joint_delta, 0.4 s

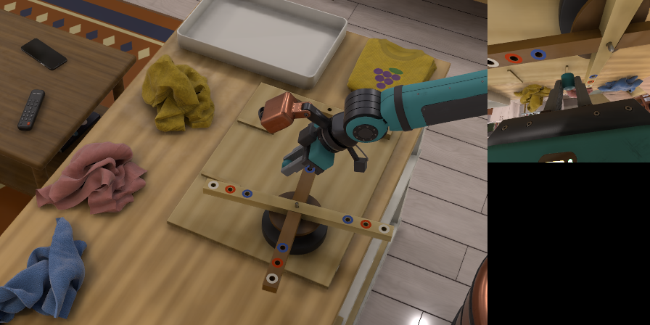R joints 2 2 112 -3 27 5, 788 -29 129, 62 -4 -78, 7 100 0, 23. Camera 788 1028 1348, 6 -65 -76, -99 -11 2

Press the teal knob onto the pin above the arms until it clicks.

R437476521489505521477
